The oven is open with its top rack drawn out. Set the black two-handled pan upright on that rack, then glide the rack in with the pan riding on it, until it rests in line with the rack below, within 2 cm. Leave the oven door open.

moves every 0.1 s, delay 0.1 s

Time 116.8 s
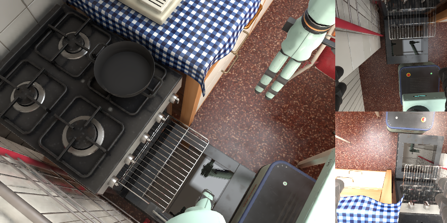C571 R573661340500600500444500417152t500408677i515590678m485590678e655618319 L508657238500600500556500583152t500592677i515409678m485409678e578617194

hold
R496501501499501501500t500504500i500497500m500497500
R490502503499503503500t500507500i500493500m500493500
R481504505498506505500t500509500i500490500m500490500
R473505507497509506500t500510500i500490500m500490500
R465507510495511508500t500509500i500490500m500490500
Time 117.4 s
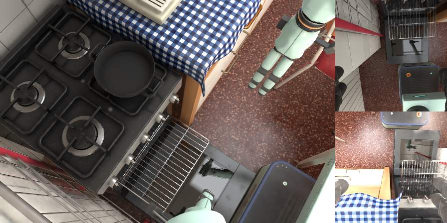C571 R566662342494600497438494422138t500419677i515579679m485579679e651620321 L508657238500600500556500583152t500592677i515409678m485409678e578617194

R459509512494512510500t500507499i500490499m500490499
R456509513494514512500t500506499i500490499m500490499
R454509513495515513500t500506500i500490500m500490500
R453509512495515513500t500507500i500490500m500490500
R453509512494514513500t500508500i500489500m500489500
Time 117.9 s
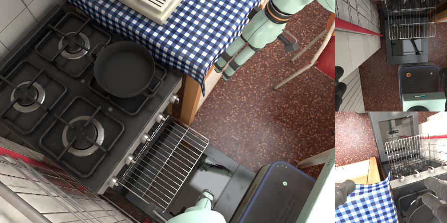C571 R542667348475596491424474441110t500430677i515563678m485563678e640627325 L508657238500600500556500583152t500592677i515409678m485409678e578617194

R454509513494514513500t500508500i500489500m500489500
R454510513494514513500t500509500i500489500m500489500
R455512512494515513500t500509500i500489500m500489500
R456514511494515513500t500509500i500489500m500489500
R458517511495515513500t500509500i500488500m500488500
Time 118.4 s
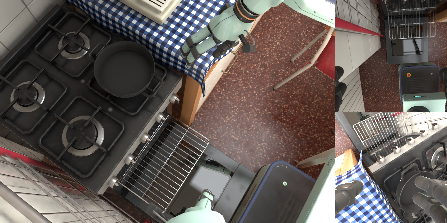C571 R518673354453588490419453465080t500444677i515546678m485546678e631635329 L508657238500600500556500583152t500592677i515409678m485409678e578617194

R459520511495515512500t500509500i500488500m500488500
R461523510495514512500t500509500i500488500m500488500
R463526509495514513500t500510500i500489500m500489500
R468526508495513512500t500511500i500489500m500489500
R474523506495511510500t500511500i500495500m500495500
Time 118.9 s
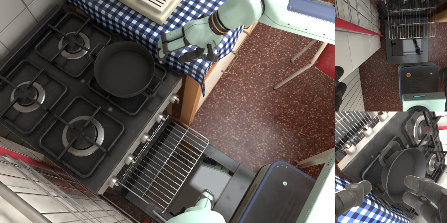C571 R499685359436576496424436490047t500459677i515528678m485528678e627640332 L508657238500600500556500583152t500592677i515409678m485409678e578617194

R481518505497508508500t500511500i500495500m500495500
R487513503498506506500t500511500i500496500m500496500
R493508502t500504500i500499500m500499500
Rt500506498i500494498m500494498
R500500500500501501500t500502500i500499500m500499500
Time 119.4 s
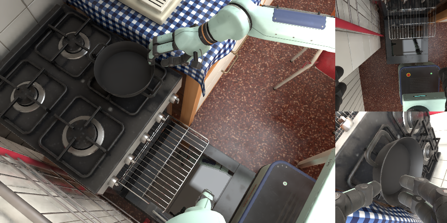C571 R492691360430571499429430500028t500472676i515523678m485523678e626642334 L508657238500600500556500583152t500592677i515409678m485409678e578617194

hold
Rt500506499i500497499m500497499
R499502500t500501500i500501500m500501500
R498508501t500501500i500499500m500499500
R497516501i500502501m500502501
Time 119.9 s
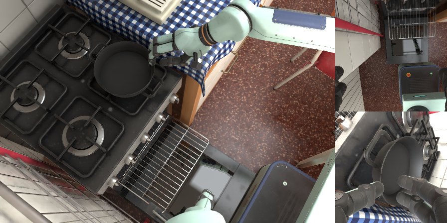C571 R492692360429571500429429500023t500476676i515521677m485521677e626642334 L508657238500600500556500583152t500592677i515409678m485409678e578617194

R495523501
R494526500
R493526499
R493525499t500501500i500498500m500498500
R494520500t500504500i500495500m500495500
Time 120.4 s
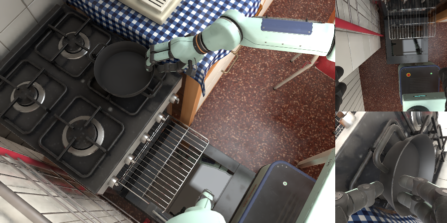C571 R488705360429571500429429500023t500476676i515522678m485522678e623647335 L508657238500600500556500583152t500592677i515409678m485409678e578617194

R496514501
R498507500t500504500i500495500m500495500
Rt500504500i500495500m500495500
Rt500504500i500495500m500495500
Rt500504501i500495500m500495500
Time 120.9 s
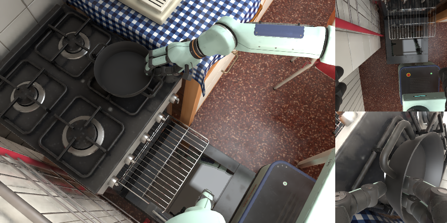C571 R487709360429570500430429500010t500482676i515514678m485515678e621648336 L508657238500600500556500583152t500592677i515409678m485409678e578617194

R501500500t500504501i500495500m500500499
Rt500504500i500500499m500501499
Rt500506500
Rt500506500i500500499
R501499501500500503500t500501500i500498500m500499500
R501497501500500506500t500508495i500490497m500491497
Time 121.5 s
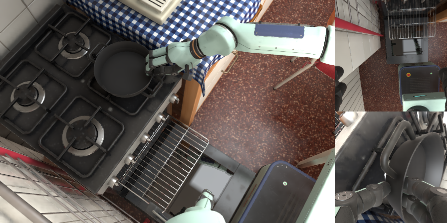C571 R488709360429570500430429500004t500489678i515514678m485516678e622648336 L508657238500600500556500583152t500592677i515409678m485409678e578617194

R502495500500500509500t500516491i500484493m500485494
R503490498500500511500t500522488i500481491m500482492
R507480497500500511500t500521489
R509474495500500509500m500482492
R508475495500500507500i500480491
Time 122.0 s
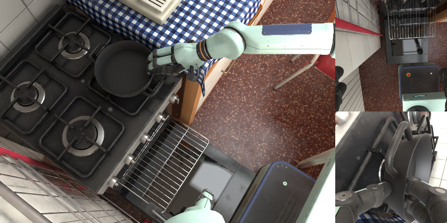C571 R489704360419559500441419500003t500489675i515514679m485515678e631643340 L507657238500600500556500583152t500592677i515409678m485409678e578617194

R506480495500499506500
R504490498
hold
hold
R500498500500500503500
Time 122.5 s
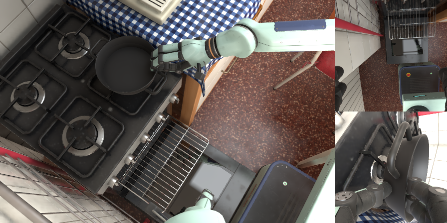C571 R491698358417556500444417500002t500489675i515514679m485515678e634641341 L508657238500600500556500583152t500592677i515409678m485409678e578617194

hold
hold
hold
R500498500500500503500
R501498498
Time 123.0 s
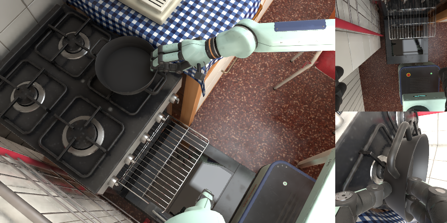C571 R491698358416555500445416500002t500489675i515514679m485515678e635641341 L508657238500600500556500583152t500592677i515409678m485409678e578617194

R506498493
R512497486500501502500
R519496477
R524495469500501502500t500519491i500479490m500480491
R530496462500502502500
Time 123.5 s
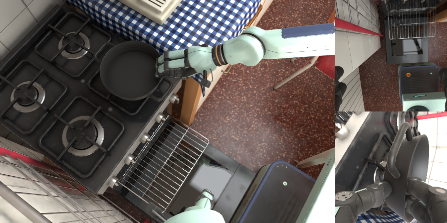C571 R498698350416555501445416501002t500489675i515513679m485515678e641634336 L507657238500600500556500583152t500592677i515409678m485409678e578617194

R533496459500502502500
R532496460500502502500
R529497464
R527497467500501502500
R524497470500501502500
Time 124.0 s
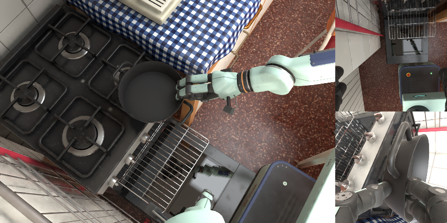C571 R514697330416554503446416502002t500489676i515513679m485515678e652620321 L507657238500600500556500583152t500592677i515409678m485409678e578617194

R522496472500502502500
R521498473
R522498473500501501500
R522499474500501501500
R522500473500502502500e514491476
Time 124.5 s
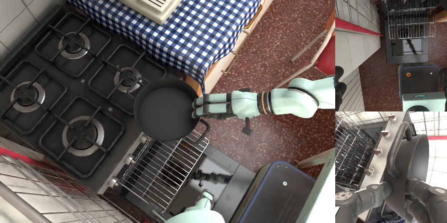C571 R526697316416554505446416504002t500489676i515513679m485515678e660613307 L508657238500600500556500583152t500592677i515409678m485409678e578617194

R522503470e513492478
R524507467501502502500e513494481
R525513465501502502500e511496483
R526521463500503501500e505497483
R525530463500503501500e495499484
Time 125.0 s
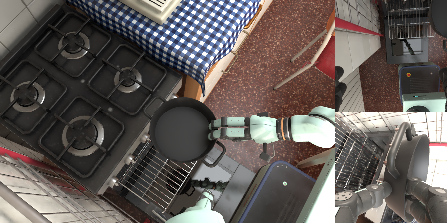C571 R538703299416554508446416506002t500489676i515513679m485515678e666610297 L508657238500600500556500583152t500592677i515409678m485409678e578617194

R520538467500504502500e482502483
R515545472500504502500i500478489e469506482
R510548477500503502500e458510480
R505551482500503502500e449514478
R501553487500502502500e444521477
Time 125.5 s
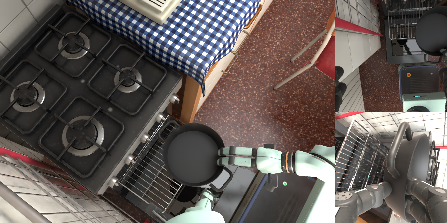C571 R545727286417554514447416510002t500489676i515513679m485515678e648614286 L508657238500600500556500583152t500592677i515409678m485409678e578617194

R499554490501502502500e441526477
R498554492501503502500t500518492m500480490
R497554493500503502500
R496554494500502502500
R493553497500502502500
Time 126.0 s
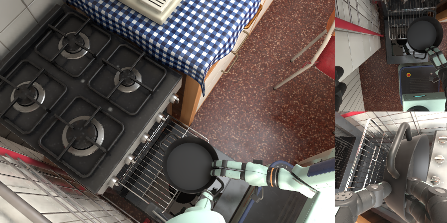C571 R543757282418555518447416512002t500489676i515513679m485515678e619632274 L507657238500600500556500583152t500592677i515409678m485409678e578617194

R486550501501503502500
R478546508
R469538516500502502500
R462530523500502502500
R457521527
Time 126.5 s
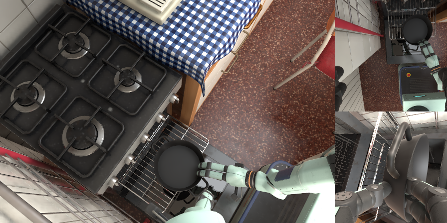C571 R530780287419555521447416515002t500489676i515513679m485514678e599654273 L508657238500600500556500583152t500592677i515409678m485409678e578617194

R457516528501501502500
R460513527
R468515522500501501500
R480520514
R491522507499500499500
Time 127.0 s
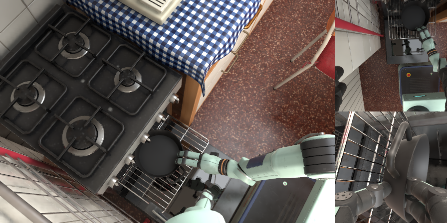C571 R512791299420556523447417516002t500489676i515513679m485514678e592666280 L508657238500600500556500583152t500592677i515409678m485409678e578617194

R497518503499500496500
R498509501498500493500
R499504500498500492500
R499502501498500492500
R499501500498499494500
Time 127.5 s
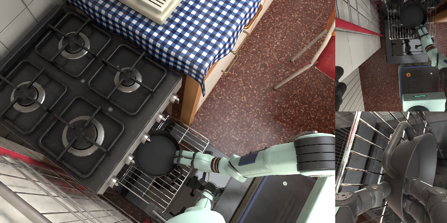C571 R511798299428567520436426519001t500489676i515511678m485512677e591667282 L508657238500600500556500583152t500592677i515409678m485409678e578617194

R500500500499500496500
Rm500484492
hold
hold
R500502500500500498500t500516493i500484492m500486494
Rt500507498i500493497m500494498
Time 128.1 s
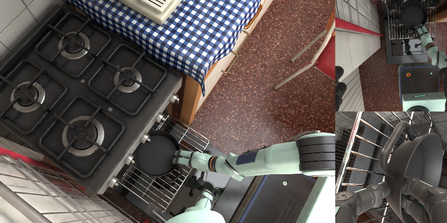C571 R511798299431570520433428519000t500489676i515511678m485512677e592666281 L508657238500600500556500583152t500592677i515409678m485409678e578617194

Rt500499500i500500501m500501500
Ri500501500
Rt500499500
Rt500498500i500500499m500500499
Rt500497500i500501499m500501499
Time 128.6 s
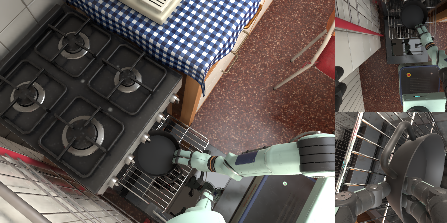C571 R511798299432571520432430519004t500487676i515514678m485515677e592666281 L508657238500600500556500583152t500592677i515409678m485409678e578617194

Rt500496500i500502499m500503499
Ri500502499
hold
R501499500t500497500i500502500
R502494500t500491501i500506501m500505501
R503488499t500488501i500506501m500506501
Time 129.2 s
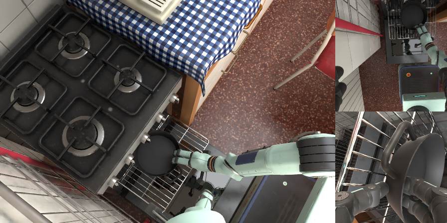C571 R512798299432571520432430519011t500483676i515517677m485518676e592666281 L508657238500600500556500583152t500592677i515409678m485409678e578617194

R505480498500500501500t500492501
R508474497t500499500m500501501
R515477490501502502500m500500501
R522485481501504504500i500501500
R529496471502506507500
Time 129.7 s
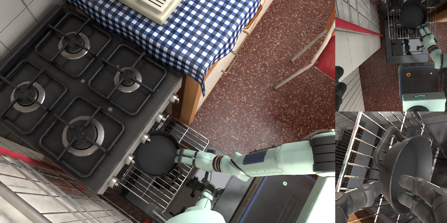C571 R517788296431569521434428520024t500475677i515522678m485523678e597656276 L508657238500600500556500583152t500592677i515409678m485409678e578617194

R533503467503508509500t500501500i500499500m500499500
R531514469505508509500t500504500i500495500m500496500
R524524474505509510500t500505500m500495500
R515534482505508510500t500505500i500495500m500495500
R507537489505507509500t500505500i500495500m500495500
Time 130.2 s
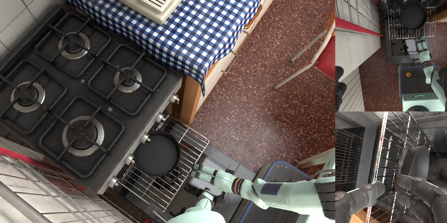C571 R531793282425556534449417524016t500480676i515518678m485519678e597669250 L508657238500600500556500583152t500592677i515409678m485409678e578617194

R500533496504506507500t500505500i500495500m500495500
R494525500502504505500t500505500i500495500m500495500
R489514505501502503500t500505500i500495500m500495500
R485506510501501501500t500505500i500495500m500495500
R482501513t500505500i500495500m500495500
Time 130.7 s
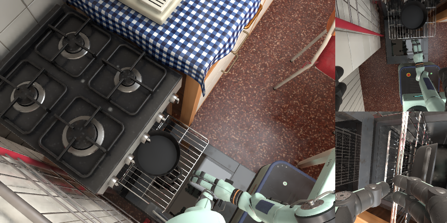C571 R528806282423547543459412523001t500488676i515511678m485511678e594686243 L508657238500600500556500583152t500592677i515409678m485409678e578617194

R479500515t500502499i500498499m500499500
R474500518t500508496i500493497m500495498
R468500522t500515492i500487494m500489495
R463500525t500519490i500485493m500486494
R460500528t500512495i500491496m500492497
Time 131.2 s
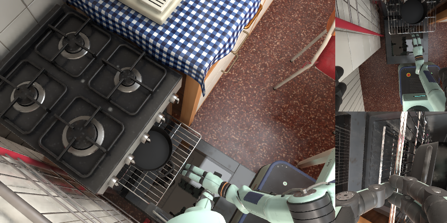C571 R515806291423547543459412523000t500494674i515504676m485504676e589688253 L508657238500600500556500583152t500592677i515409678m485409678e578617194

R458499528t500506498i500496499m500497499
R458499529t500499501i500501501m500502501
R458499529t500499500i500502500m500503501
R458499529i500501500
R460499527
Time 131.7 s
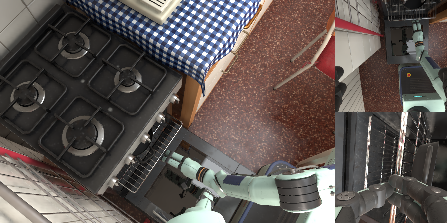C571 R493806306423547543459412523000t500492675i515506677m485505676e585695266 L508657238500600500556500583152t500592677i515409678m485409678e578617194

R463499525i500499500
R468499522
R473500518
R481500513
R487500509
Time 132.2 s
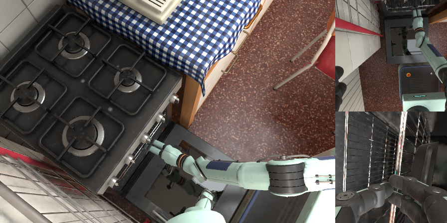C571 R476806317423547543459412523000t500492675i515506677m485505677e583704274 L508657238500600500556500583152t500592677i515409678m485409678e578617194

R493499505
Rm500501501
hold
hold
R505500497t500501500m500500501
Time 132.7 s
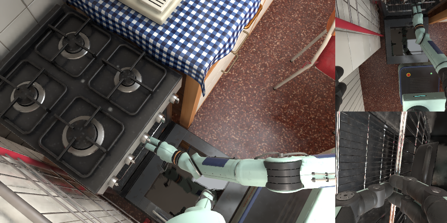C571 R473806319423547543459412523000t500492675i515506677m485505677e583705275 L508657238500600500556500583152t500592677i515409678m485409678e578617194

R511500492m500501500
R519498487t500490502i500510502m500511502
R525496483t500473503i500525502m500523502
R531494479t500461501i500540501m500539501
R535492475i500530500m500530500
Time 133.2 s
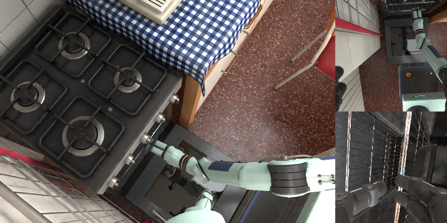C571 R484804312423547542459412523039t500467678i515529680m485528680e584697270 L508657238500600500556500583152t500592677i515409678m485409678e578617194

R537491474t500481498i500522498m500523498
R536492476m500511499
R531493479
R526494483i500502500
R519496488
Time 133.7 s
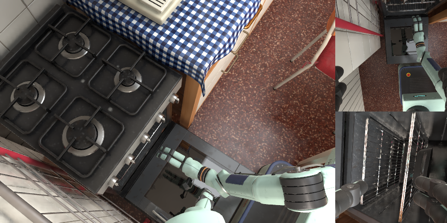C571 R501800300423547542459412523079t500448676i515550678m485550678e588685261 L508657238500600500556500583152t500592677i515409678m485409678e578617194

R512498492
R506499496
hold
hold
hold
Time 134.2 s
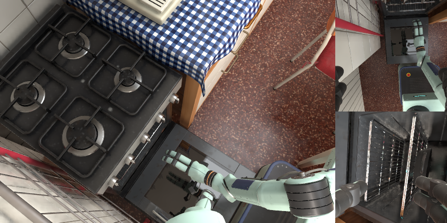C571 R504800298423547543459412523080t500448676i515551678m485550678e589684259 L508657238500600500556500583152t500592677i515409678m485409678e578617194

hold
hold
hold
hold
hold
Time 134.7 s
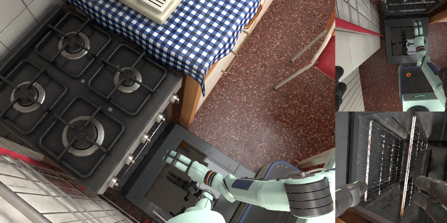C571 R504800298423547543459412523080t500448676i515551678m485550678e589684259 L508657238500600500556500583152t500592677i515409678m485409678e578617194

hold
hold
hold
hold
hold
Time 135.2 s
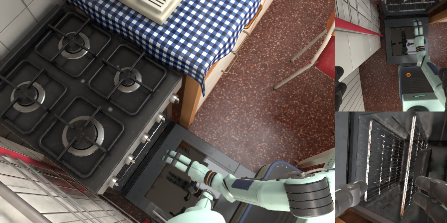C571 R504800298423547543459412523080t500448676i515551678m485550678e589684259 L508657238500600500556500583152t500592677i515409678m485409678e578617194

done
